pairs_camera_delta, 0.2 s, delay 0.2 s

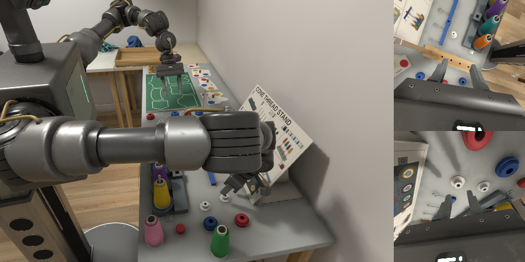R 105 195 796, -35 61 71, -57 47 -68, 36. L -101 -161 985, 13 97 19, -94 18 -27, 52. Base. Camera 675, 1 -82 -57

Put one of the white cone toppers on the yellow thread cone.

R: position x=-1 y=+25 z=+17 rotation rx=+0.0 ry=+0.0 rz=-0.1 | L: position x=+0 y=+0 z=+0
